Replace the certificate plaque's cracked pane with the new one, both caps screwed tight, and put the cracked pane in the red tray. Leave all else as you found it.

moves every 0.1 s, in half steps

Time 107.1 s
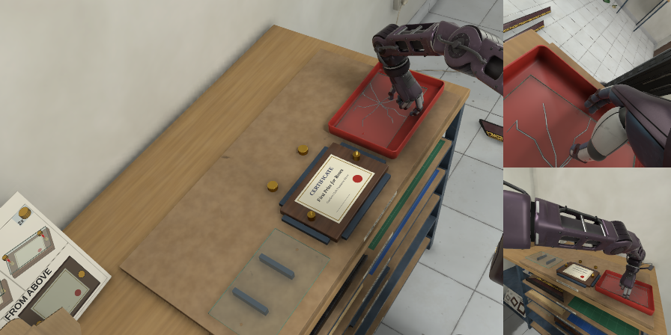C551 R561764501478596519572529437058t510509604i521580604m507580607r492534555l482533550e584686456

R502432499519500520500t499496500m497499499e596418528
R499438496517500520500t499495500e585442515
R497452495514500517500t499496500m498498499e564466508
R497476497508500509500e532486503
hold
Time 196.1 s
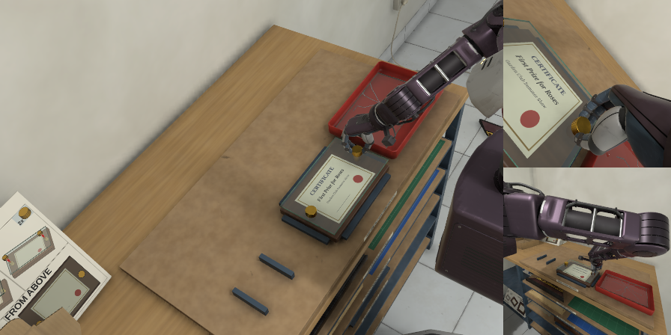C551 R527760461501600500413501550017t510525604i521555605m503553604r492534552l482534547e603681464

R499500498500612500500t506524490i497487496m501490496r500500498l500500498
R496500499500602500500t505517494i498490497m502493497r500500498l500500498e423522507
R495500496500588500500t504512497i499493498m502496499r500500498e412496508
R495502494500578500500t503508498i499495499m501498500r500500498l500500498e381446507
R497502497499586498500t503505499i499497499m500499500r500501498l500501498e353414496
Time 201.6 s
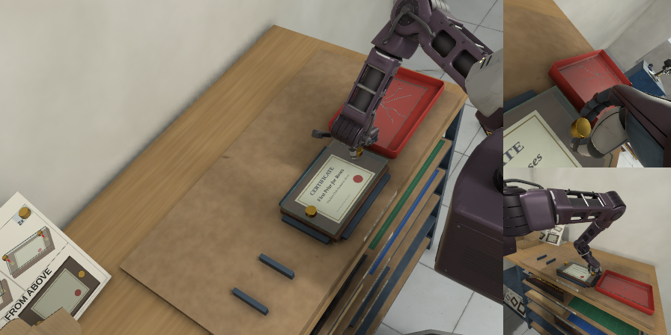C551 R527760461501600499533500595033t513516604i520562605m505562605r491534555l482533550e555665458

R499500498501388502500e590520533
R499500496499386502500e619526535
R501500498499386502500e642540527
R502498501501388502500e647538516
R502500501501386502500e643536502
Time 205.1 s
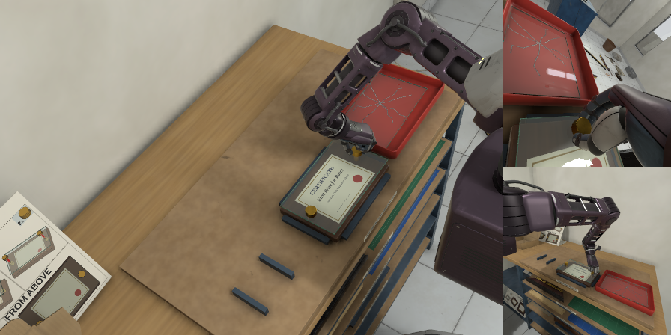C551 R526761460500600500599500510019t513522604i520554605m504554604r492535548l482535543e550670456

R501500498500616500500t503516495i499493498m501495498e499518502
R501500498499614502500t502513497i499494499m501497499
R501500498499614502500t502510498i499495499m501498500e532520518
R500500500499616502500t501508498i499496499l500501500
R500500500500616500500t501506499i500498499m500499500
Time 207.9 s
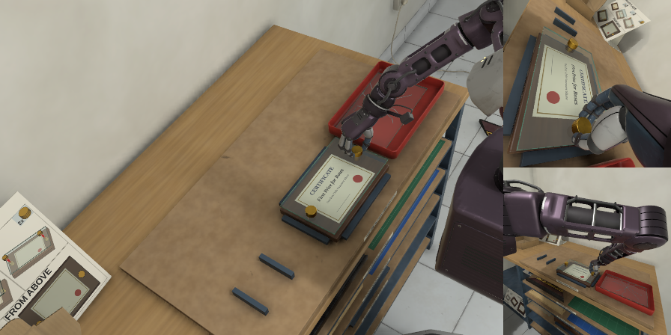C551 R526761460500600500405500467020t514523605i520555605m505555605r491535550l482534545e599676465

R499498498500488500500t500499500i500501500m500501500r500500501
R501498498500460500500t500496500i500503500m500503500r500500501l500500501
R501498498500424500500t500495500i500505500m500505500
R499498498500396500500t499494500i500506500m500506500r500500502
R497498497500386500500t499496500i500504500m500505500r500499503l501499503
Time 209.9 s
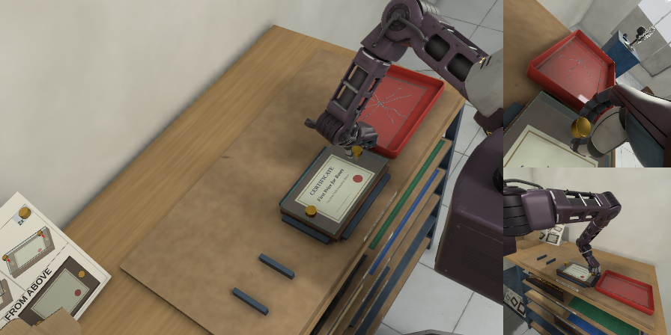C551 R526761461501600499562500578034t513516605i520562605m505562605r491534555l482533550e550666456

R501498498501382502500e564506529
R499498498501384502500e580514532
R499500498499384502500
R501500498500410500500
R503498497501454502500
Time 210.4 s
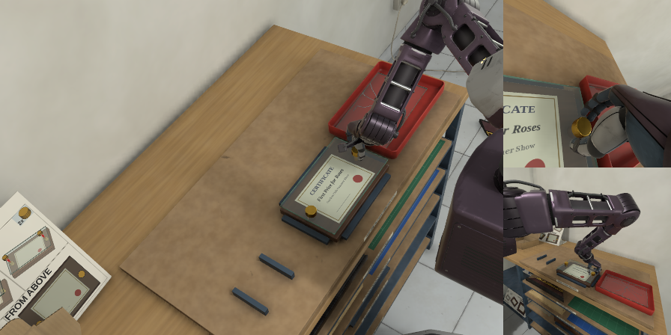C551 R526761460501600500476500597034t512516605i520562605m505562605r491534555l482533550e569668463

R501498498501486502500
hold
hold
R501500498500502500500
hold
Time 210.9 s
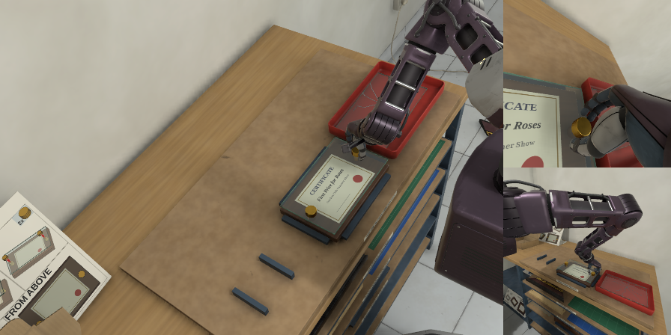C551 R526761460500600500474500596034t513516605i520562605m505562605r491534555l482533550e572668464

R501500498t500505500i500495500m500495500e508508502
Re515510505
R501500498500502500500t500505500i500495500m500495500
R501500498500504500500t500502500i500498500m500499500e513510504
R499498498500508500500t501507498i499496499m500497499l500500499e508510502
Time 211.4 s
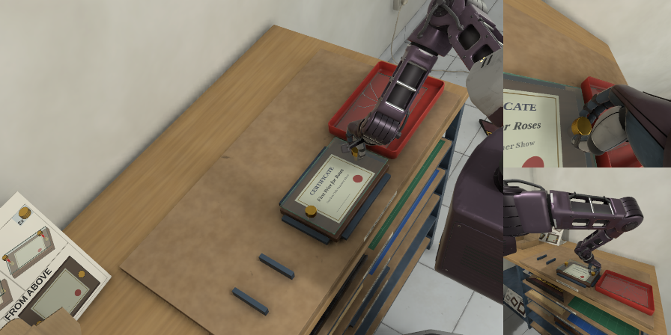C551 R526761460500600500476500597024t513521605i520558605m505557605r491534555l482533550e573670464

R501498498500512500500t501517495i499491498m500492497r500500498l500500498
R501500498500536500500t502524491i498488496m500489495l501500498
R500500500500574500500t502522492i498488496m500490496r500500497l501500498e447508489
R501500498501602498500t502520494i498489497m500492497l501501498e422494481
R501498498501610498500t503520493r500500498e412486472
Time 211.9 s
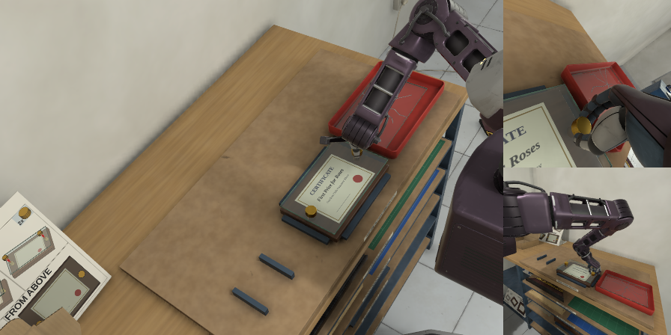C551 R526761460500600500530500595019t512523604i519556605m505555604r492534552l483533547e564672462

R501498498501612498500t503523492i499488497m499491497r500500498l500500498e423482471
R501498498500612500500t504523492r500500498l500500498e444492477
R500498500500612500500t504521493i499489497m500492497r500500498e461498482
R502500499500612500500t503517495i499492498m500494498r500500498l500500498e467504484
R502500499501612498500t503513496i499494498m500496499r500501498e478510489
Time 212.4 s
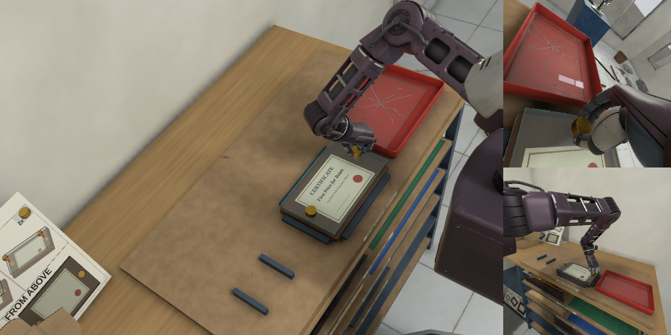C551 R526761460500600500596500527019t512523604i521555605m505554604r492533549l482533545e551670457

R502498499501612498500t502509498i499496499m500498500l500501498e489510495
R502500499500612500500t502507499i499497499m500499500
R502500499500610500500t502506499i499498500r500501499
R502500499499612502500t503505499i499498499m500499499l500501501e532518518
R502500499499612502500r500501500l500500501
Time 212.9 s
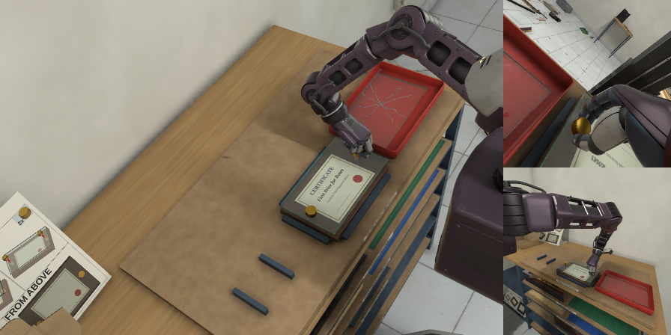C551 R526761460500600500581500441021t512522604i520556605m505555605r492535548l482534543e553674458

R502500499500610500500t503505499m500499500r500500501l500500502
R502500499500610500500t503509498i499496499m500497499e578516527
R502500499500610500500t503516495i499492498m500494498e600524527
R503500497499612502500t504523492i498488497m500490496r500501500l500500499e618528524
R503498497499602502500r500501499e610520516
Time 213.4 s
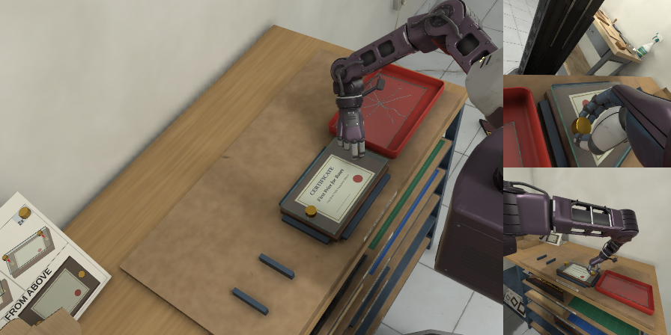C551 R526761461501600500487500401019t511523604i520555605m505555605r492535549l482534544e573679464

R503498497499582502500
R501498496499554502500t506520493i499490497r500501498l500501499
Rt507517495i499492498m499493498
Rt508513496i499494498m500494498
R501498498502500501500t509510498i498496499m500496499
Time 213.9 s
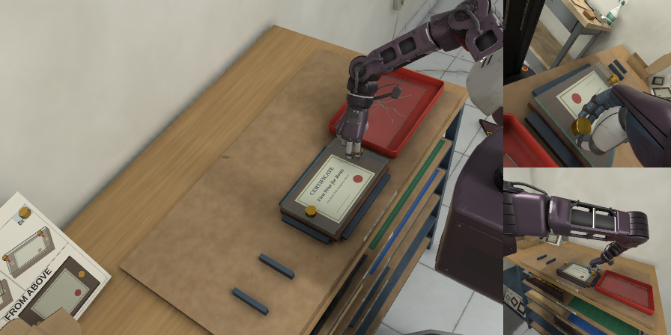C551 R526761460500600499457499410019t509523604i521555605m505555605r492537547l481535543e585679465

Rt508507499i499497499m500497499
Rt506506499i499497499m500498499r500499501l501499500
Rt503505499i499497499l501499501
Rr500499502
R501500498500504500500t502508498i499496499m500496499
R501498498500510500500t502512497i499494498m500494498r499500500
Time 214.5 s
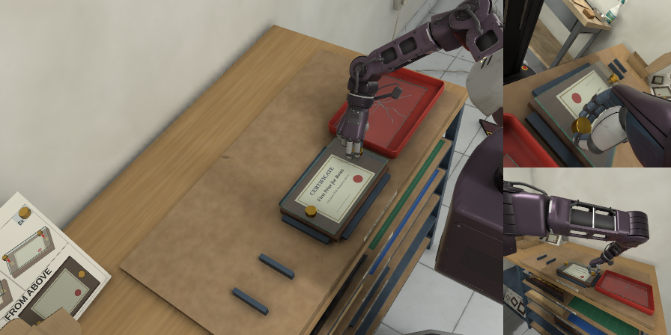C551 R526761460500600500455500411020t514523604i520556605m505556605r492535549l482534544e585679465

R501498498500520500500t502515496i499492498m500492498l500500499
R499498498500530500500t503516495m500492497r500501499
R499498498500528500500r500501499l500501499
Rt504514496
Rt505511497i498495499m499494498r500500499
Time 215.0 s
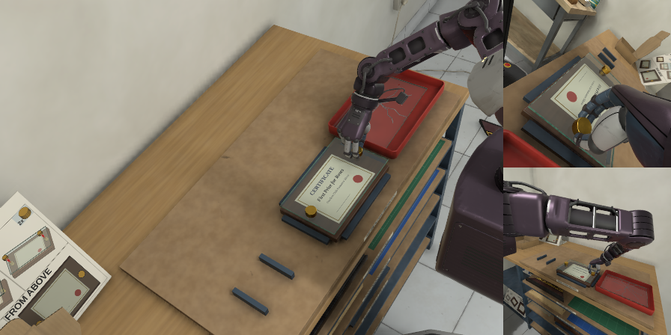C551 R527761460500600500440500420019t512523604i521554605m506556605r492536547l482535543e589678465

Rt505509498i498496499m499495498
Rt505508498
Rt504505499i499497499m500497499
Rt501502500i500499500m500499500
Rt500499500i500501500m500501500
R501498498t500497500i500503500m500504500
Rt500496500i500505500m500506500
Rt500493500i500508500m500507500r500499504l500498502
Rt501495500i500506500r500499503l500499502
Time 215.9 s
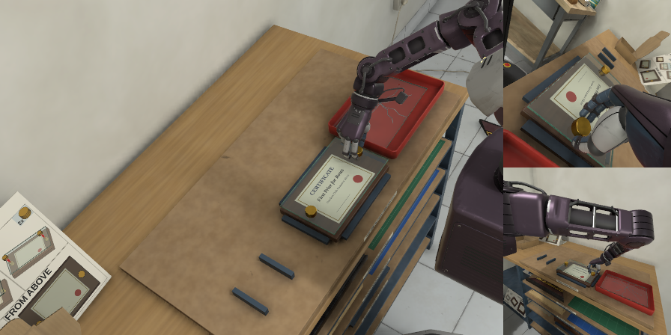C551 R526761460500600500440500420028t512519604i520559605m505560605r492536547l482535543e589678465

Rt501497500m500502500r500498506l500498505
Rr500500503l500499503
Rr500500503l500500501
Ri500499500r500500502l501499502
hold
R501496498
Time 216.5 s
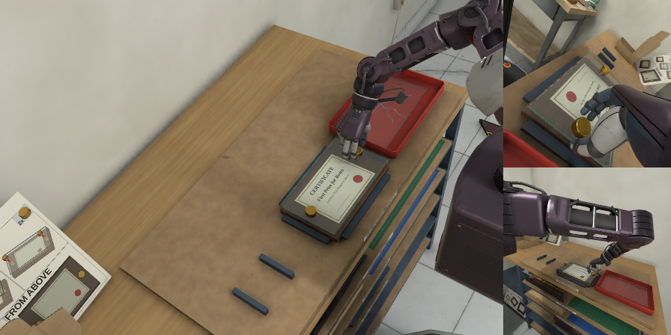C551 R527761460500600500440500420036t513515604i520563605m505563605r492534554l482532548e589678465

R501480498r500500501l500500501
R499460498e521490498
R499438498500492500500e523486499
R501424496500482500500l500501501
R501418498500478500500
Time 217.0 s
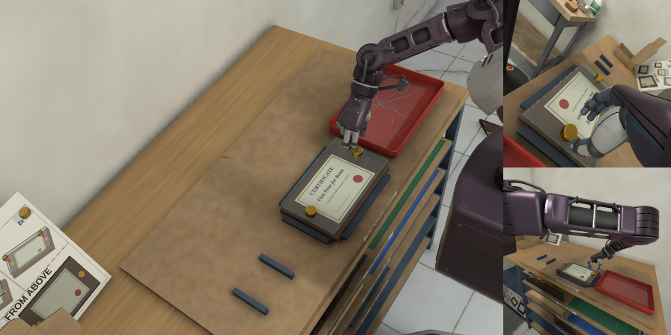C551 R527749460500600500445500417036t513515604i520563605m505563605r492534555l482532549e593675465

R499422498500476500500
R499440498500480500500
R499458498500486500500
R501478498
R501492498501498498500
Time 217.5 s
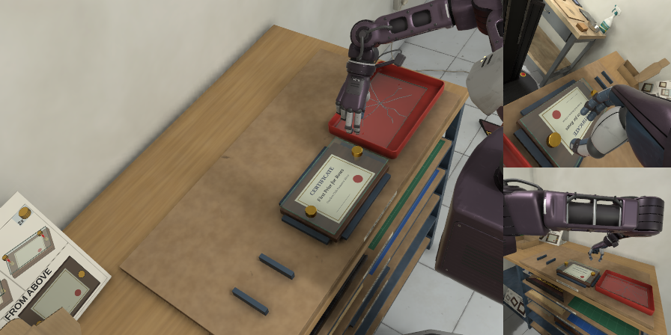C551 R527736461500600500457500410036t513515604i520563605m505563605r492534555l482533550e593670465

hold
hold
hold
hold
hold
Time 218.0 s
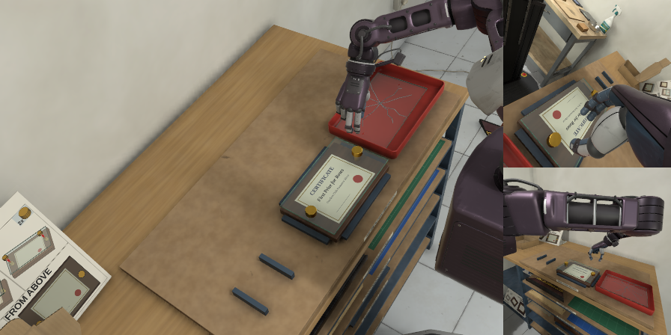C551 R527736461500600500457500409036t513515604i520563605m505563605r492534555l482533550e593670465

hold
hold
hold
hold
hold
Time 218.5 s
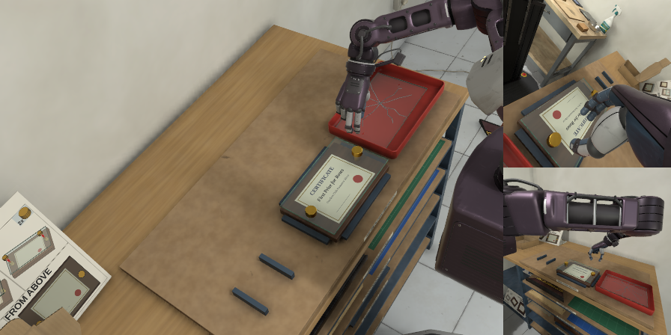C551 R527736461500600500457500410036t513515604i520563605m505563605r492534555l482533550e593670465

done
